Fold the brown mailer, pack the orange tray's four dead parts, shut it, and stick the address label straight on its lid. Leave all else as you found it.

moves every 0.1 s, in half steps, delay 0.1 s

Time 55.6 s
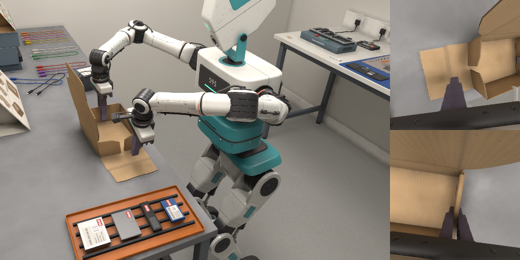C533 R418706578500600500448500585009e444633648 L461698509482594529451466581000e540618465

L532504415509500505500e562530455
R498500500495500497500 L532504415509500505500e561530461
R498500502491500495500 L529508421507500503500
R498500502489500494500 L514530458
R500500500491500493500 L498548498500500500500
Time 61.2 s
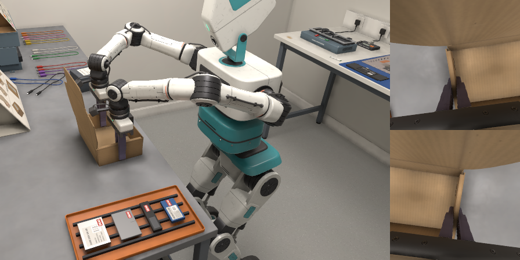C533 R420706565500600501449500586009e442633639 L448706513500600500448500585009e516621490

R515500419 L513500423
R515500419 L513500423
R515500419e505496424 L511500424
R515500419 L511498424
R513502425 L512500428
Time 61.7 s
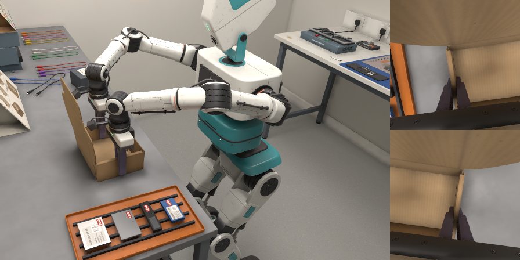C533 R424706544500600501449500586009e442632618 L452706492500600500448500586009e523621479

R507506452 L506504457
R502510484 L502508488
R500514498 L498512502e499514494
R500518498 L498516502e499518492
L498518502
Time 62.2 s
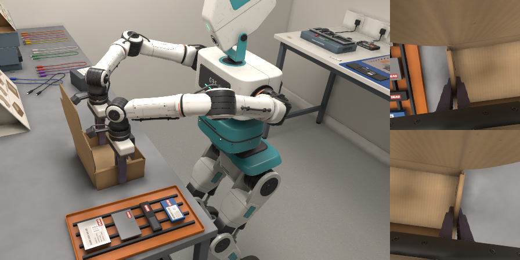C533 R425706536499600500448500586010e443633608 L453706484500600499448501585009e526623474

R500516500500500498525 L498516502502500500525
hold
R502514500
hold
hold
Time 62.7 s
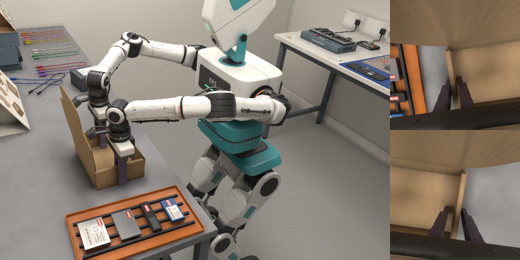C533 R426709536500600500448500586035e443634608 L453708484500600500448500586028e526624474

hold
hold
R498500500
hold
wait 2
R500454500 L500454500
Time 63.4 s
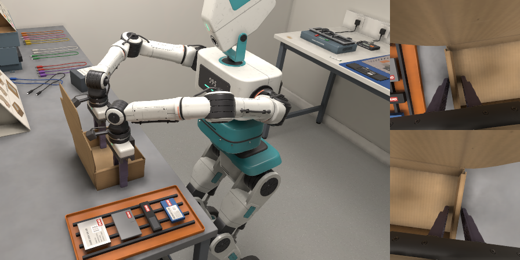C533 R425708536500600500448500586035e443634609 L453708484500600500448500585034e526625474

R500408500 L500408500
R500396502 L502394498
R497416507 L505416495
R490456516 L510456484
R487494524 L515494476
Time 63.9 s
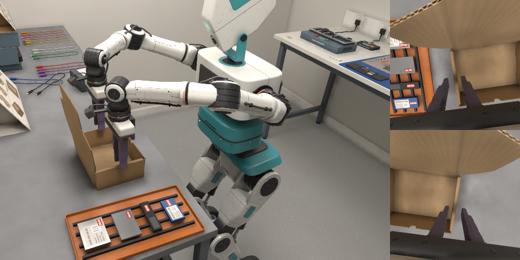C533 R425687537500600500448500586035e445626609 L454688483500600500448500585034e528618475

R490516518 L510516482e509500491
R495526507 L503526493e501502496
R498530500 L500530500
R500532500 L500534500
R498532500 L500536500
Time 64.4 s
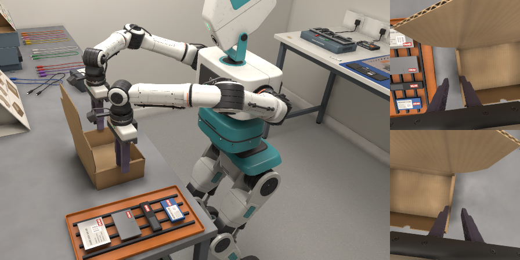C533 R423690540500600499448501586034e444627612 L455690480498600500448499585034e530617473

hold
hold
hold
hold
hold
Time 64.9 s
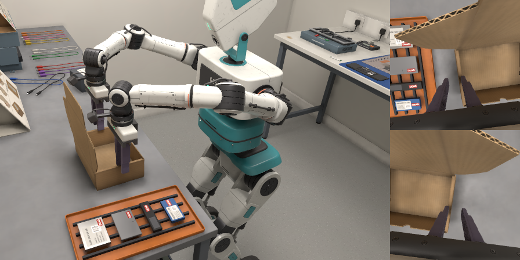C533 R423691539500600498448502586035e444628612 L455690481498600501448498585034e531618473

hold
R498524502 L501526496
R495494505504506499500e506486497 L508494485496502499500
R491464507502516498500 L515460465494502503540
R491448507498526498500 L527452434492502511540
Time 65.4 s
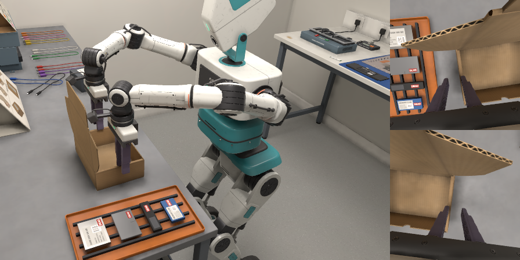C533 R422690540501600499451502587035e444627612 L456689478498600500449499586034e532617472

R492452511496532499500 L538472412488504518540
R488468512496536499500 L536496396489506520540e584492450
R485474510495536497500 L525506393489506520540
R485476510493534497500 L497512395488504518540
R485476510493534497511 L465520400490504516540e503544475
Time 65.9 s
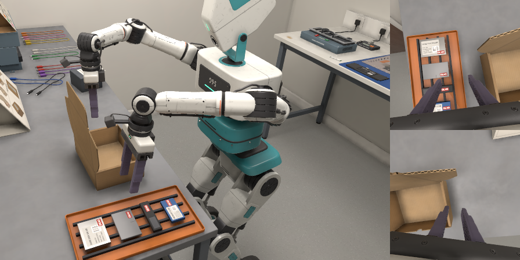C533 R419679543502600494481506598035e445622616 L464684453481598491452499588074e551615461

R485478510493534497500 L440526408492504513540
R486480512493536497500 L427528414492502513524
R486478512493536497500 L422526420492502513500
R487478510495532497500 L427524428492502513500
R493486505498520498500 L453516454
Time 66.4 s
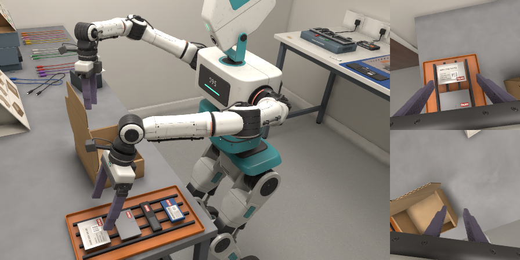C533 R415672546502599487514513598046e446620621 L447691429469594485455500589117e542627460

hold
L494498501498500502500
hold
R498500500500502500500 L500506500500500500509
R493492505498514498500 L500534498500498500500
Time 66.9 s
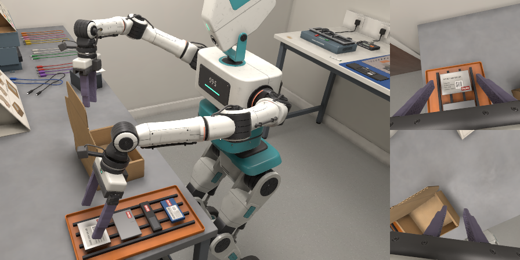C533 R415671546501599486520513597046e446619622 L443692425466593483456500590117e537631462

R487482510494528499500 L499562496500496500500
R486478512493534497500 L499562496
R486476512493534497500 L500544498500500500492
R486476512493534497500 L500524500500500502492
R487478510493532497500e508484515 L500508502
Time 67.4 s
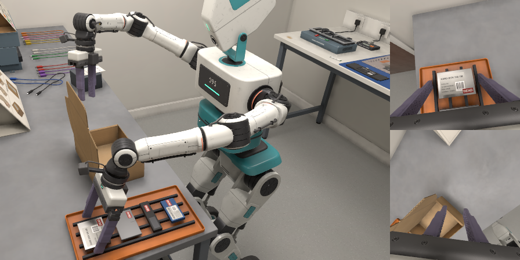C533 R412666549499598481545517587046e446618626 L443705424467593483454500589126e536636460

R491486505496520499500e505488505
L498500500500500500492
hold
R500500500500500500500 L500502500500500500492
hold
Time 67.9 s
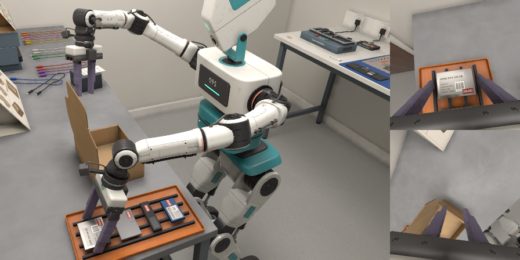C533 R410663550498598479556519581046e447616628 L443705424466593483454500589118e537636460

hold
R500502500 L500500500500500500492
hold
L500500498500500500492
hold
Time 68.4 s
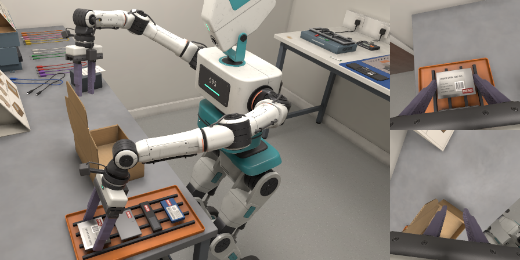C533 R410663550498598479556519581046e447616628 L443705424466593483454500589099e537636460

hold
R495490505498514498500 L503458506
R487480510495530497500 L510418513500500500492e513452504
R486474514493536497500 L531414534500498500500
R486474512493536497500 L555442557
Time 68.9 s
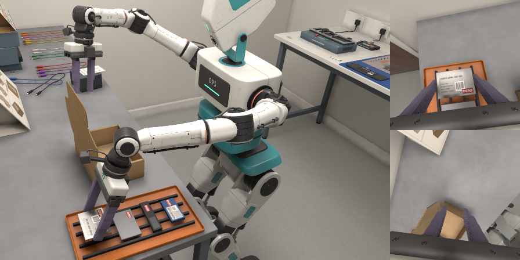C533 R408661551496597477567519571046e448616629 L445694426466592482454500589099e538631460

R485476510494534499500 L565462570
R485478510496532499500 L568472577502498500500
R491486507496520499500 L561478584
L547482588502498498500e539466502
R500500500500500500500 L515488593502498498500
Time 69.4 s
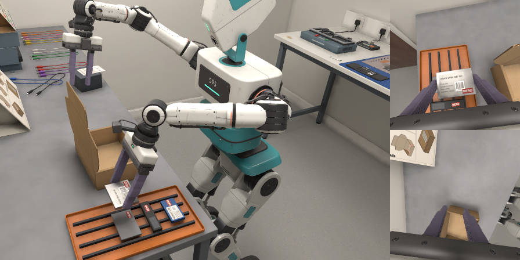C533 R405655554492596474584521551046e449614631 L461685446466592482452500588099e558619456

L484492597502498498500
L459498597502498498500
L447500593500498500500
L444502589e432482546
L446500589500498502500e433484552
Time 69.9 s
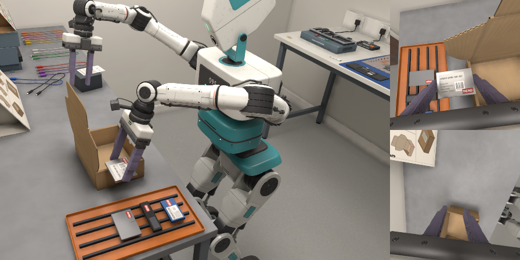C533 R405656554492596475583521551046e449613631 L453683472468593481450501587099e549613463

L446498589e435492554
L444500589e434498558
L444502589502498500500
L446508587
L453534569
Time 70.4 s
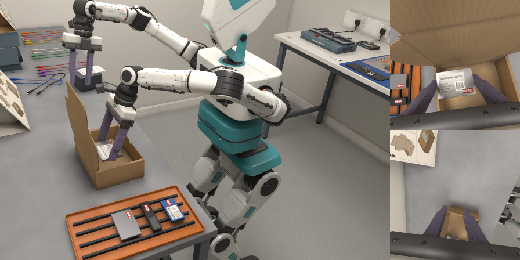C533 R405655554492596475583521551046e449614631 L438684496469593481448500586099e530611479

L461562550
R500500500 L473586524500500502500
L484594504
L495574497e486526500
L500546498500500502514
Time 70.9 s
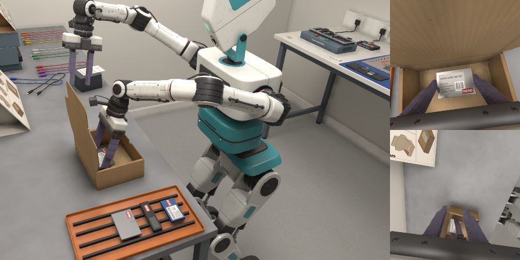C533 R405655554492596475583521551046e449614632 L430704505468593481448500585099e518620487

L500518500
L502506500
hold
hold
hold
L507460503
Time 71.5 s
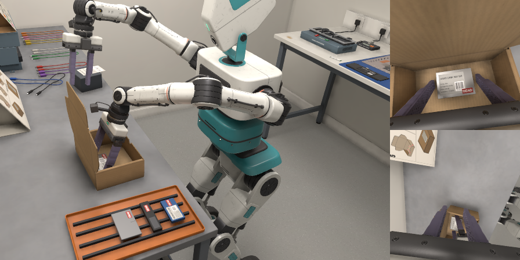C533 R405655554492596475583521551046e449613632 L430707505467592480448500586113e517622487

L511416505
L518396497500500500500
L524408484500500498513
L534436457501502496500
L546464429503502495500
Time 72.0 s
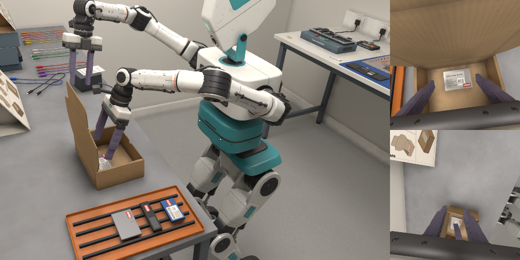C533 R405655554492596474583521551046e449613632 L434688504468593480448500586113e523613485

L550486414503502495500e556492441
L552498412503502493500e555498446
L550502412503502493500e553506448
L550502412501502494500
L552502412501502494500
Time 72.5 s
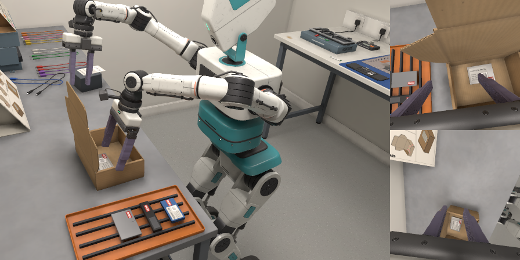C533 R405655554492596474583521551046e449613632 L447683482471595484450499587126e538612470

L552500412503502493500
L550502410503502493500
L548504410501502494500e544514471
L537514408503502493500e529518478
L525524407505504491500
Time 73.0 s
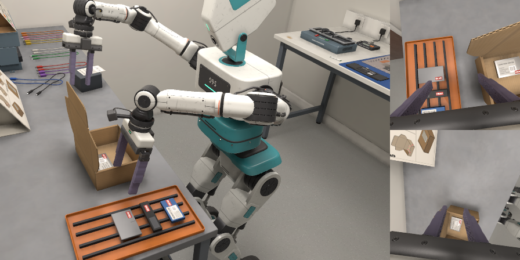C533 R405656554492596474583521551046e449614632 L461684458476596487452500588126e552616459

L507538410505504489500
L493544420505504489500
L491530453503504492500
hold
L498500500
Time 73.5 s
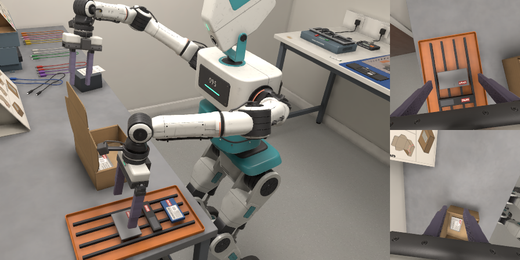C533 R405656554492596475583521551046e449613632 L464693436484599493456499590126e548625457

hold
L500506500
L503534495498496500500
L507560491
L505562491500498500500
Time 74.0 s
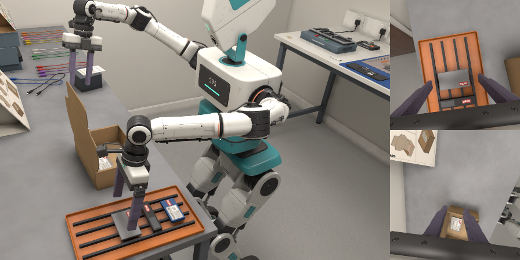C533 R405655554492596475583521551046e449613632 L464696436485598492455500589126e548626457

L501544496
L500522500
hold
hold
L500500500500500500492
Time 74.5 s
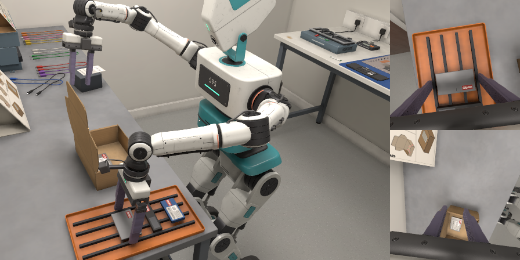C533 R405655554492596475583521551046e449613632 L465706435485598492454500589126e548630455

hold
hold
hold
L500500500500500500492
hold
L500500500500500500492
